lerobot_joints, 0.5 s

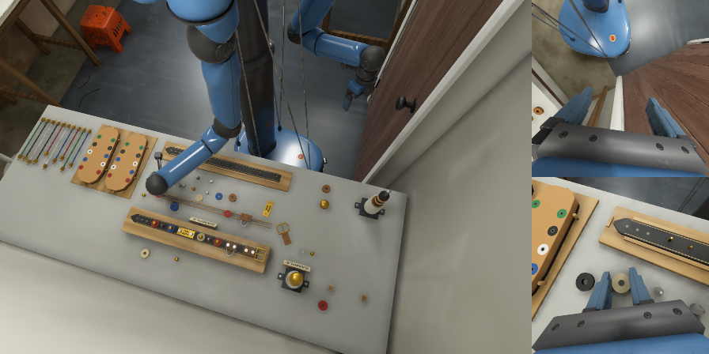R joints 88 -2 87 -33 -99 -70, -28 -513 819, -54 19 -82, 33 94 0, 32. L joints 8 -30 142 0 -112 -8, 236 238 956, 0 0 -100, 0 100 0, 94. Torso joints 762. Base. Camera 607 -420 1953, -30 18 -94, 59 80 -4
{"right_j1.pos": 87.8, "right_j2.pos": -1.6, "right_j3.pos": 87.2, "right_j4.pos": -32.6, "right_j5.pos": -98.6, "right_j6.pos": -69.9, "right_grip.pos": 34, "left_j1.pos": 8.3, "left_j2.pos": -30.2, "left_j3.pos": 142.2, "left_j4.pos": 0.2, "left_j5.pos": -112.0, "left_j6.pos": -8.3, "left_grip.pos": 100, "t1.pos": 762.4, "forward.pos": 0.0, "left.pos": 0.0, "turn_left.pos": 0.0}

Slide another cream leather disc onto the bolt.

{"right_j1.pos": 78.4, "right_j2.pos": -4.6, "right_j3.pos": 94.3, "right_j4.pos": -34.2, "right_j5.pos": -101.6, "right_j6.pos": -72.9, "right_grip.pos": 25, "left_j1.pos": 8.2, "left_j2.pos": -30.2, "left_j3.pos": 142.2, "left_j4.pos": 0.1, "left_j5.pos": -112.0, "left_j6.pos": -8.2, "left_grip.pos": 100, "t1.pos": 762.4, "forward.pos": 0.0, "left.pos": 0.0, "turn_left.pos": 0.0}
